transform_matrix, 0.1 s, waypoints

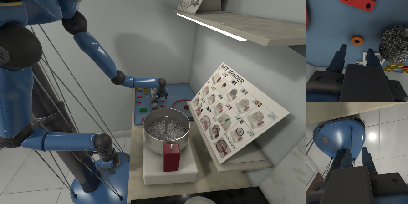R 204 -216 39, 0 0 -100, 0 -100 0, 26. L 554 406 45, 11 45 -88, -97 24 0, 50. Base. Camera 409 -620 758, 4 80 -59, 100 -8 -4
right matrix: 1.000 -0.001 -0.005 0.204 -0.001 -1.000 -0.001 -0.216 -0.005 0.001 -1.000 0.039; gripper: 0.026
left matrix: -0.216 -0.970 0.111 0.554 -0.857 0.243 0.455 0.406 -0.468 0.003 -0.884 0.045; gripper: 0.050
base: 0.000 0.000 0.000

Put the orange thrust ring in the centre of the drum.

left matrix: -0.216 -0.970 0.113 0.557 -0.857 0.244 0.455 0.406 -0.468 0.001 -0.884 0.023
